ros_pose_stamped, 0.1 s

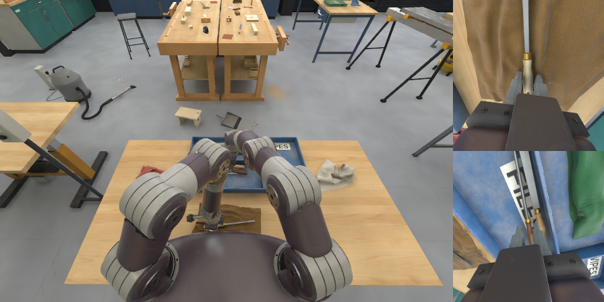R 547 -27 872, 1 0 -100, 99 -16 1, 22. L 251 59 819, 0 1 -100, -100 9 0, 28. Base. Head 0 52. Camera 18 0 1679, 61 0 -79, 0 -100 0
right_pose: {position: {x: 0.5469, y: -0.0267, z: 0.8717}, orientation: {x: 0.761, y: 0.649, z: 0.005, w: 0.002}}
right_gripper: {position: 0.0221}
left_pose: {position: {x: 0.2507, y: 0.0585, z: 0.8195}, orientation: {x: -0.674, y: 0.739, z: 0.003, w: 0.001}}
left_gripper: {position: 0.0275}
base: {forward: 0.0000, left: 0.0000, turn_left: 0.000}
head: {pan: 0.000, tilt: 0.909}

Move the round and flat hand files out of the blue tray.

right_pose: {position: {x: 0.5465, y: -0.0267, z: 0.8697}, orientation: {x: 0.761, y: 0.649, z: 0.006, w: 0.002}}
left_pose: {position: {x: 0.2506, y: 0.0584, z: 0.8273}, orientation: {x: -0.674, y: 0.739, z: 0.003, w: 0.001}}
base: {forward: 0.0001, left: 0.0000, turn_left: 0.000}
